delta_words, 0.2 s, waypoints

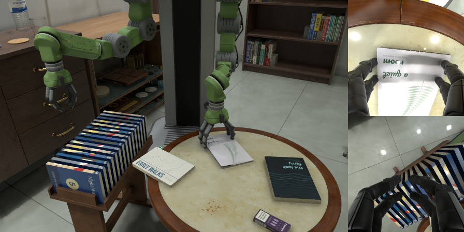R -441 488 981, 0 100 0, 78 0 62, 14, tips 18 -16 146, 18 15 146, -18 15 147, -18 -15 147. L 153 670 993, 3 100 -1, 92 -2 39, 114, tips 18 72 147, 18 -58 149, -18 -61 148, -18 66 147. Base. Camera 1150, -2 49 87, 100 4 0

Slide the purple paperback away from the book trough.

R right 0 open 1t500501500i500500500m500500500r500500500 L right 9 down 6 away 28 ccw 14 tipleft 1 close 1t501499501i500499500m500502501r500493502 B500500500
